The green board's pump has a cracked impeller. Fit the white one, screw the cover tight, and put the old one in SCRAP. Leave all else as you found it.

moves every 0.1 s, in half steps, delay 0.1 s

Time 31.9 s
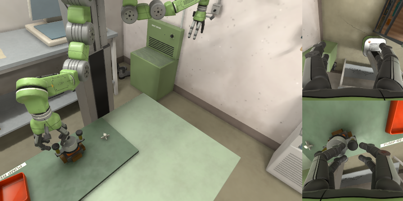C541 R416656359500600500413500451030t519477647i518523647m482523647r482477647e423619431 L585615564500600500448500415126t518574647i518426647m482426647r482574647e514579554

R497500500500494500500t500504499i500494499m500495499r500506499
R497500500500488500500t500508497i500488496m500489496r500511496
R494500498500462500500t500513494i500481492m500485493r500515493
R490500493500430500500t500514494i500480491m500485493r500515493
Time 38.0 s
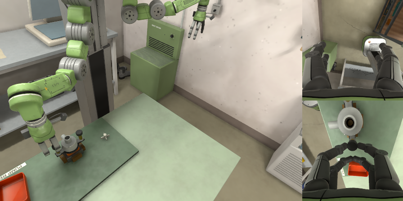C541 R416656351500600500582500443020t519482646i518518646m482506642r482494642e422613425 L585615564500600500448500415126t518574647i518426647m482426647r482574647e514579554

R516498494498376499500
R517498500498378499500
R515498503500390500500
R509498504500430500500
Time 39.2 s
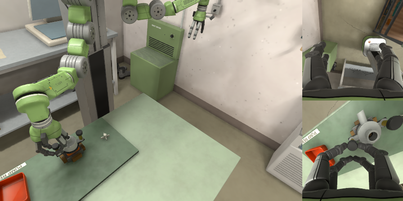C541 R420656351501600500596499529024t519480647i518520647m482508642r482493643e424610426 L585615564500600500448500415126t518574647i518426647m482426647r482574647e514579554

R486500500500580500500t500498500i500502500m500502500r500498500
R480500503500604500500t500496500i500505500m500508501r500492501
R481498506500616500500i500503500m500511503r500488503
R482498512500622500500t500498500m500511503r500488503
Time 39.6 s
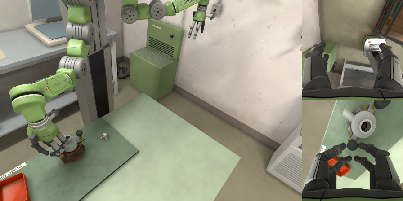C541 R417656351500600500592499462032t519476647i518524647m482514644r482486644e423612425 L585615564500600500448500415126t518574647i518426647m482426647r482574647e514579554

R484498513500624500500m500508503r500491503
R487498515500624500500m500505502
R492500519500624500500m500503501r500497501
R495500521500624500500m500502500r500498500
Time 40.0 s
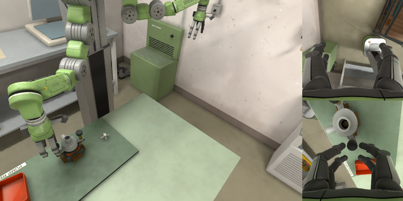C541 R414656354500600500528500404032t519476647i518524647m482522647r482478647e422615427 L585615564500600500448500415126t518574647i518426647m482426647r482574647e514579554

R498500520500624500500
R503498520501624498500
R506498519501622498500
R508498516500614500500
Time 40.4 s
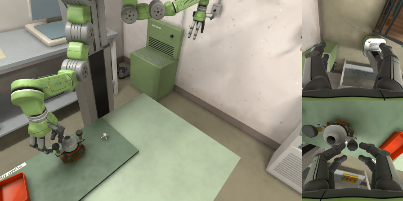C541 R415656358501600500444500417033t519476647i518524647m482524646r482476647e422618430 L585615564500600500448500415126t518574647i518426647m482426647r482574647e514579554

R509500511500598500500
R507500507500560500500
hold
R499500502
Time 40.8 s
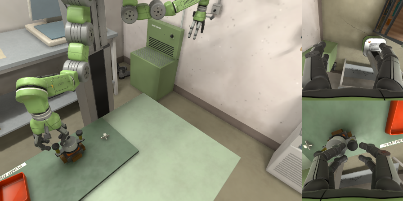C541 R416656359500600500412500452032t519476647i518524647m482524646r482476647e423620431 L585615564500600500448500415126t518574647i518426647m482426647r482574647e514579554

hold
hold
hold
R499498502500498500500t500506500i500494500m500495500r500506500
R498498499500496500500t500511500i500489500m500489500r500511500
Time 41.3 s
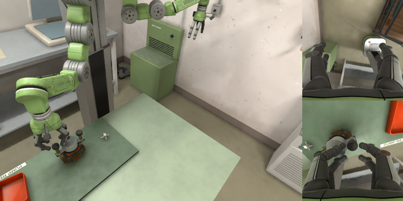C541 R416656359500600500413500451030t519477647i518523647m482523646r482477647e423620431 L585615564500600500448500415126t518574647i518426647m482426647r482574647e514579554

R497498500500494500500t500504499i500494499m500495499r500506499
R497498500500488500500t500508497i500488496m500489496r500511496
R494500498500462500500t500513494i500481492m500485493r500515493
R490498493500430500500t499514494i500480491m500485493r500515493
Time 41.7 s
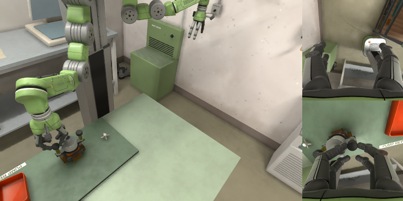C541 R416656358500600500420500440021t519482646i518518647m482510643r482491643e423619431 L585615564500600500448500415126t518574647i518426647m482426647r482574647e514579554

R488498489500402500500t499515495i500479492m500489496r500511496
R490498486500386500500
R492498484500378500500t500515494
R496498482500376500500
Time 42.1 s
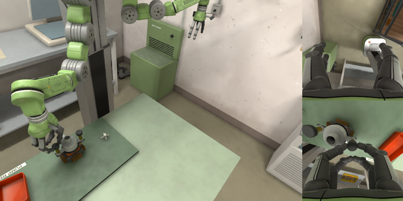C541 R414656356500600500484500401020t518482647i518518647m482506642r482494642e422617428 L585615564500600500448500415126t518574647i518426647m482426647r482574647e514579554

R500498483500376500500
R504498483500376500500
R509498484501376498500
R512498486501376498500
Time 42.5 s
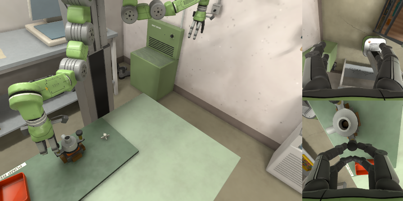C541 R415656352500600501567501426020t519482647i518518647m482506642r482494643e422614425 L585615564500600500448500415126t518574647i518426647m482426647r482574647e514579554

R514498490498376499500
R516498494498378499500
R517498500498378499500
R516498502500388500500
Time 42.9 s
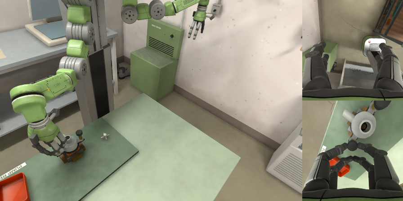C541 R419656351500600500600500505020t519482647i518518647m482506642r482494643e423612425 L585615564500600500448500415126t518574647i518426647m482426647r482574647e514579554

R510498503500428500500
hold
hold
hold
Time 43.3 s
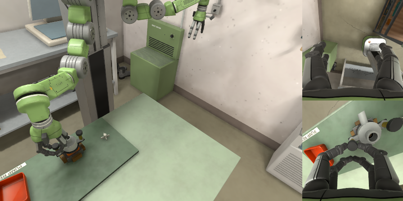C541 R420656351500600500593500536020t519482647i518518647m482506642r482494643e424611425 L585615564500600500448500415126t518574647i518426647m482426647r482574647e514579554

R497498500500504500500t500507497i500489496m500496498r500504498
R497498500500506500500t500499500i500499500m500499500r500501500
R497498500500510500500i500501500m500501500r500499500
R496498499500518500500t500499500i500501500m500502500r500498500e500492500
R491498499500548500500t500499500i500502500m500502500r500498500
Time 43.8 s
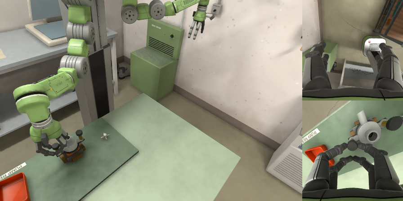C541 R420656351500600500595500531024t519480647i518520647m482507643r482493643e424610425 L585615564500600500448500415126t518574647i518426647m482426647r482574647e514579554

R486498500500580500500t500498500i500503500m500503500r500497500
R483500503500604500500t500495500i500505500m500510502r500489502
R481500506500618500500i500503500m500512503r500487503
R480500511500624500500t500499500m500511503r500489503
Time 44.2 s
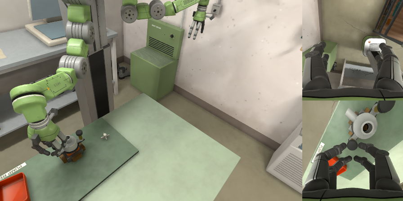C541 R417656350500600501596500472032t519476647i518523647m482514644r482486644e423612425 L585615564500600500448500415126t518574647i518426647m482426647r482574647e514579554

R484498513499624502500m500507502r500493502
R487498518499624502500t500501500m500504501r500496501
R491498520500624500500
R493500520500624500500m500502500
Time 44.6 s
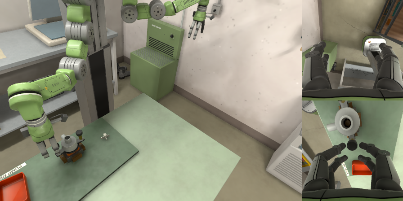C541 R414655353500600500539500408032t519476647i518524647m482522646r482477646e422615427 L585615564500600500448500415126t518574647i518426647m482426647r482574647e514579554

R499500519500622500500r500499500
R503498517500608500500
R504498515500588500500
R503500510500554500500
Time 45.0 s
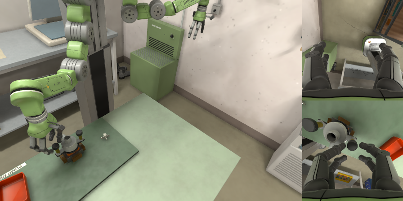C541 R414655357500600500459500409032t519476647i518524647m482524646r482476647e422617430 L585615564500600500448500415126t518574647i518426647m482426647r482574647e514579554

hold
hold
hold
R497498500500496500500t500506500i500494500m500495501r500506500
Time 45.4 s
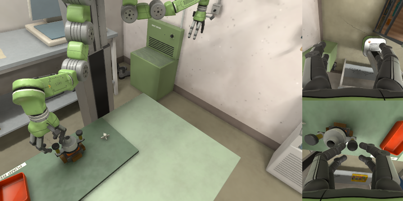C541 R415656357500600500445500417032t519476647i518524647m482524646r482476647e422617430 L585615564500600500448500415126t518574647i518426647m482426647r482574647e514579554

R497498500500494500500t500511500m500490501r500511500
R497498500500494500500t500506500i500494500m500490500
R498498499500488500500t500500499i500494499r500505500
R496500495500462500500t500506498i500493498m500496498r500503499
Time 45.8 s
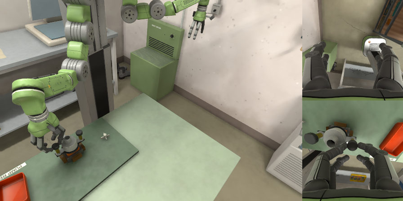C541 R415655357500600500448500414023t519481648i518520648m482515647r482485647e422617430 L585615564500600500448500415126t518574647i518426647m482426647r482574647e514579554

R494500491500432500500t500512496i500486495m500490496r500509496
R495498487500404500500t500517493i500480491m500484492r500516492
R497498483500386500500t500517493i500479491m500486493r500515493
R501498481498378499500r500509495
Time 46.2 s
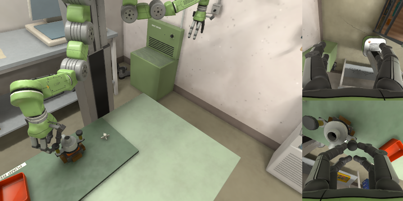C541 R414656355500600501500501400020t519482647i518518647m482506643r482494643e422615427 L585615564500600500448500415126t518574647i518426647m482426647r482574647e514579554

R505498482498376499500m500492496r500508496
R509498484500376500500
R514498488500376500500
R516498492501376498500
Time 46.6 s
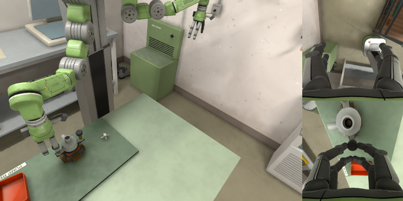C541 R416655351500600500577500437020t519482647i518518647m482506642r482494643e422612425 L585615564500600500448500415126t518574647i518426647m482426647r482574647e514579554

R517498497500378500500
R517498500500382500500
R517498504500394500500
R508494506500434500500
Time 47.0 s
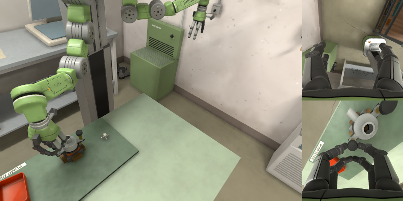C541 R419655350500600500599500517020t519482647i518518647m482506642r482494643e424610425 L585615564500600500448500415126t518574647i518426647m482426647r482574647e514579554

R502492504498474499500
hold
hold
hold
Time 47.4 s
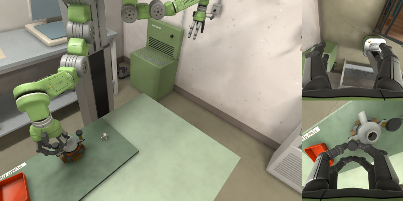C541 R420655351500600500593500537020t519482647i518518647m482506642r482494643e424610426 L585615564500600500448500415126t518574647i518426647m482426647r482574647e514579554

R499486502
R498474499
R499476492
R501490481502498501500
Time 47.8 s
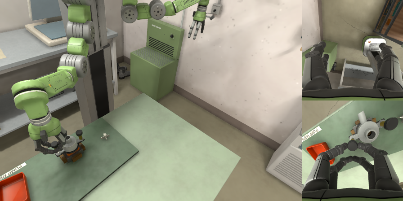C541 R420651350500600499593500536020t519482647i518518647m482506642r482494643e424608424 L585615564500600500448500415126t518574647i518426647m482426647r482574647e514579554

R503516465503496500500
R505536452500494500500
R504552449498492499500
R505558455498490499500
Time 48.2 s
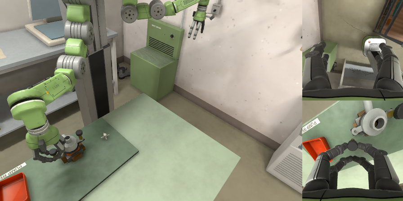C541 R421657341500600501592500540020t519482647i518518647m482506642r482494643e424607417 L585615564500600500448500415126t518574647i518426647m482426647r482574647e514579554

R501556467
R501548478497496500500 L498500503
R500536490
R500528497497498500500
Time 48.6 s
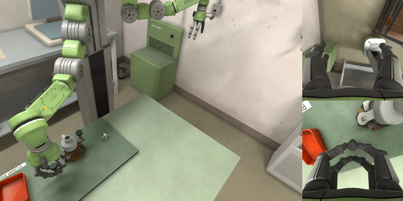C541 R422668335500600501590500544020t519482647i518518647m482506642r482494643e424606412 L585615564500600500448500415126t518574647i518426647m482426647r482574647e514579554

R500518500
R500514503
R499508502
hold
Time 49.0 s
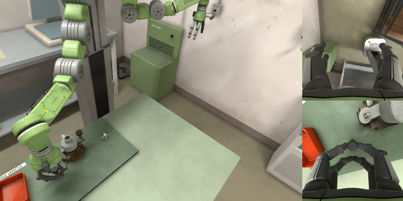C541 R422672335500600500590500544020t519482647i518518647m482506642r482494643e424607412 L585615564500600500448500415126t518574647i518426647m482426647r482574647e514579554

R499500502
hold
hold
hold
hold
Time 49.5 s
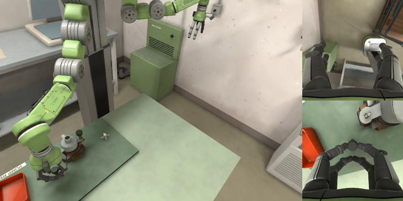C541 R422672335500600500590500544020t519483647i518518647m482506642r482494643e424607412 L585615564500600500448500415126t518574647i518426647m482426647r482574647e514579554

hold
R498502503
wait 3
R500500503501498498500t500508497i500489496m500496498r500504498
R500500503501496498500t500499500i500499500m500499500r500501500
R499500502500496500500i500501500m500501500r500499500
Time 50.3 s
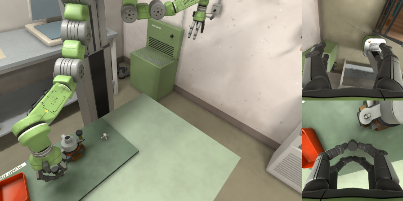C541 R422672335500600501589500545022t519482647i518519647m482506643r482494643e424607412 L585615564500600500448500415126t518574647i518426647m482426647r482574647e514579554

R499500502t500498500i500501500m500502500r500498500
R499498502t500498500i500502500m500502500r500498500
R499494502t500498500i500502500m500503500r500497500
R499484502t500493500i500507500m500513502r500487502
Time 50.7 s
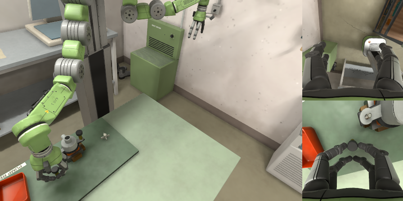C541 R422672335500600500589500546027t519479647i518521647m482509643r482491643e424607412 L585615564500600500448500415126t518574647i518426647m482426647r482574647e514579554

R500472503t500495500i500505500m500515503r500486503
R503458510m500513503r500487503
R506448519m500508502
R516442540500498500500r500496501
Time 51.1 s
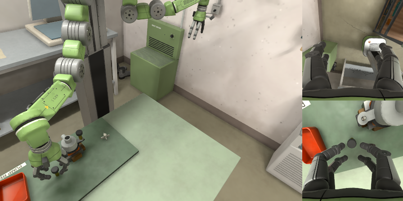C541 R423664337500600500589500546036t519474647i518526647m482524646r482477646e425607414 L585615564500600500448500415126t518574647i518426647m482426647r482574647e514579554

R526438560
R536442577r500498500
R539448584501498498500m500501500
R538460585
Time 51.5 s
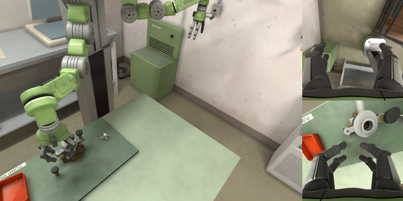C541 R429652351500600499588500547036t519474647i518526647m482525646r482474647e427610426 L585615564500600500448500415126t518574647i518426647m482426647r482574647e514579554

R537472583503496500500
R534488573
R528500561
R517516542
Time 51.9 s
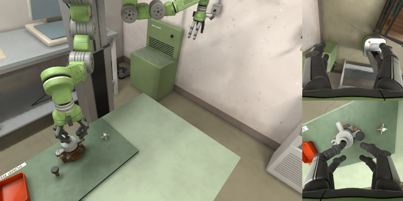C541 R436649366500600499587500549036t519474647i518526647m482526646r482474646e429611439 L585615564500600500448500415126t518574647i518426647m482426647r482574647e514579554

R510528524
R503530510
R499524504
R497516500
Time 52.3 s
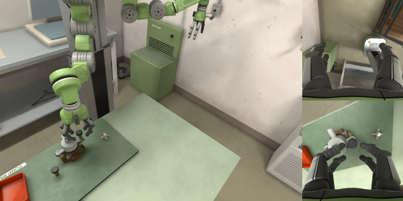C541 R438654369500600500587500549036t519474647i518526647m482526646r482474646e429615442 L585615564500600500448500415126t518574647i518426647m482426647r482574647e514579554

R497510500
R499506502
R499506502
hold
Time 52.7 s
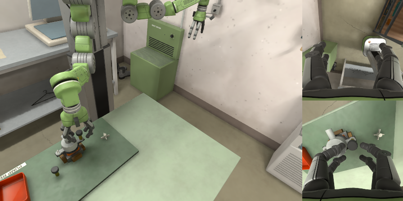C541 R438656369500600500587500549036t519474647i518526647m482526646r482474646e429615442 L585615564500600500448500415126t518574647i518426647m482426647r482574647e514579554

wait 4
R497498500
hold
hold
hold
R499498502500498500500t500506500i500493500m500495500r500505500
R499498502499494502500t500512499i500488499m500489500r500511500
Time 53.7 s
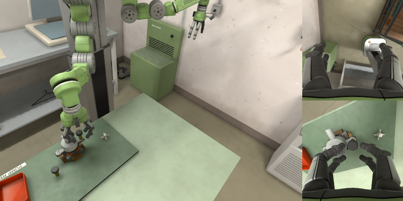C541 R438656369500600500587500549036t519474647i518526647m482526646r482474646e429615442 L585615564500600500448500415126t518574647i518426647m482426647r482574647e514579554

R499500502499494502500t500513499i500487499m500488500r500512500
R499500502498494499500t500505500i500498500m500489500r500511500
R499500502500494500500t500510495i500483493m500487494r500513494
R499500502500492500500t500521489i500467482m500475485r500525485
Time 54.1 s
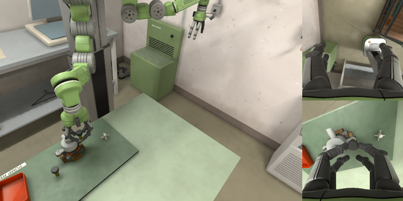C541 R438656369500600499585500553022t519482647i518520648m482513647r482487646e429615443 L585615564500600500448500415126t518574647i518426647m482426647r482574647e514579554

R500500503500484500500t500530483i500456472m500467477r500533477
R502498504500474500500m500474482r500526482
R504498505500456500500t499531484i500456473m500473483r500527483
R504498508501438498500
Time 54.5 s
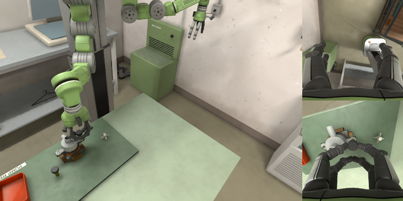C541 R438656370499600500576501564019t519484646i518518646m482505641r482495641e429615443 L585615564500600500448500415126t518574647i518426647m482426647r482574647e514579554

R505498513501410498500
R506498516500390500500
R503498520500378500500
R499498522500376500500
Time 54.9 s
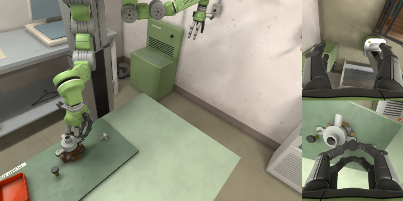C541 R440656372500600500520500598019t518484646i518519646m482505641r482495641e429613447 L585615564500600500448500415126t518574647i518426647m482426647r482574647e514579554

R495500521500376500500
R489500519500376500500
R486500517502376501500
R484500513502376501500
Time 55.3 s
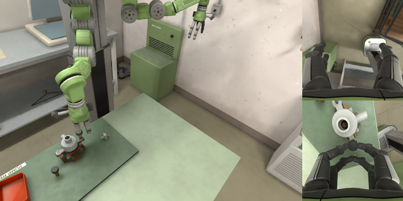C541 R439656376500600499436500577019t518484646i518518646m482505641r482495641e428609451 L585615564500600500448500415126t518574647i518426647m482426647r482574647e514579554

R480500511500376500500
R478500507500378500500
R479500502502386501500
R482500497502402501500
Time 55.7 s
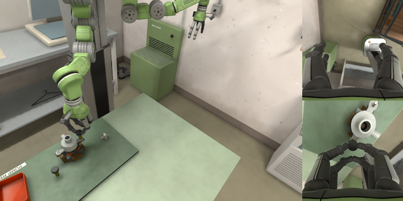C541 R436656378500600499400500500019t518484646i518518646m482505641r482495641e427605454 L585615564500600500448500415126t518574647i518426647m482426647r482574647e514579554

R487500498500440500500
hold
hold
hold
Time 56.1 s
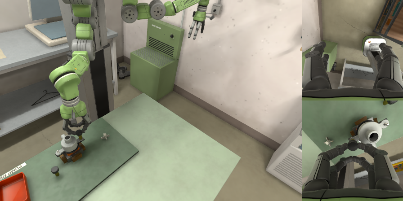C541 R434656378500600500407500464019t518484646i518518646m482505641r482495641e427604454 L585615564500600500448500415126t518574647i518426647m482426647r482574647e514579554

Rt500516493i500475489m500485492r500514492
R497500498500506500500t500499500i500499500m500499500r500501500
R498500499500512500500i500501500m500501500r500499500
R500500500500520500500t500499500i500502500m500501500r500499500
R504500501500548500500i500502500m500501500r500499500
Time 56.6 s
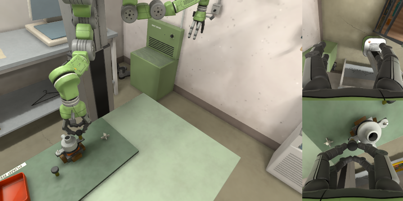C541 R434656378500600500405500469023t518481647i518520647m482507642r482493642e427605454 L585615564500600500448500415126t518574647i518426647m482426647r482574647e514579554

R510500500500580500500t500499500i500502500m500502500r500498500
R516500499500604500500t500495500i500505500m500511502r500490502
R515500496500616500500t500494500i500503500m500513503r500488503
R515500493500622500500t500496500m500512503r500488503
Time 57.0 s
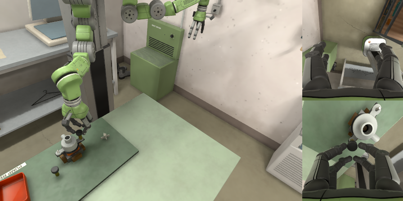C541 R437656377500600500404500527031t518477647i518523647m482513643r482487643e427608453 L585615564500600500448500415126t518574647i518426647m482426647r482574647e514579554

R513500489500624500500t501500500m500508502r500492502
R512498486500624500500t500501500
R509498484498624499500m500503501r500497501
R503498482498624499500t500501500
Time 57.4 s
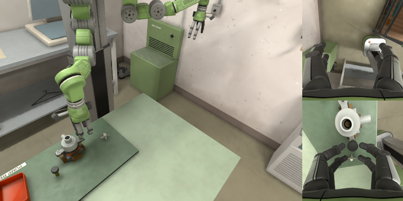C541 R440656375500600500460500592033t518475647i518524647m482522646r482478646e428611449 L585615564500600500448500415126t518574647i518426647m482426647r482574647e514579554

R498500482500626500500
R493498483500624500500
R490498483500622500500
R488498486498614499500
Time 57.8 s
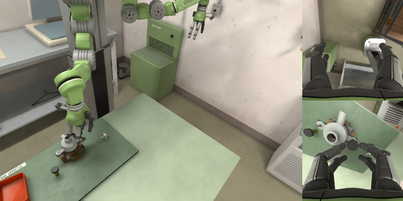C541 R439656371500600500547500588032t518476647i518524647m482524647r482476646e429614444 L585615564500600500448500415126t518574647i518426647m482426647r482574647e514579554

R487500491498598499500
R491500496500560500500
hold
R499498502500504500500
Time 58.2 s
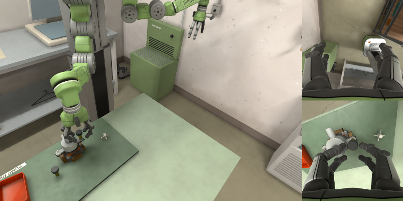C541 R438656369500600500587500549032t518476647i518524647m482524647r482476646e429616442 L585615564500600500448500415126t518574647i518426647m482426647r482574647e514579554

hold
hold
R499500502500496500500t500503500i500497500m500497500r500502500
R499500502500494500500t500509500i500491500m500492500r500508500
